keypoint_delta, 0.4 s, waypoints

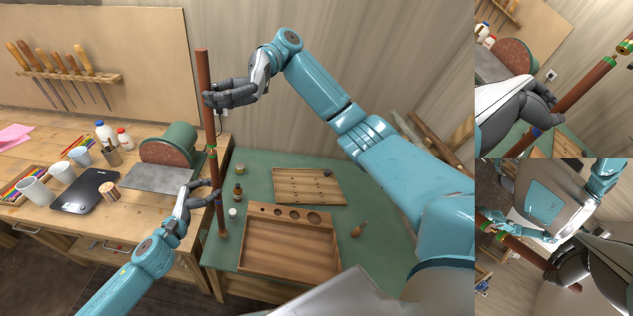R -52 164 339, -96 13 -25, 25 -1 -97, 16, tips 15 30 124, 21 61 126, 4 62 125. L -65 443 337, 86 9 50, 51 0 -86, 18, tips 15 -29 124, 20 -62 125, 4 -62 125. Base. Head -22 44. Camera 760, 0 69 72, 100 0 0

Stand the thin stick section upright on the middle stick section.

R498508502504499486497499515t502519493i499486495m501494497 L500503500492500512507500487t503462482i500526488m501514494 B500500500
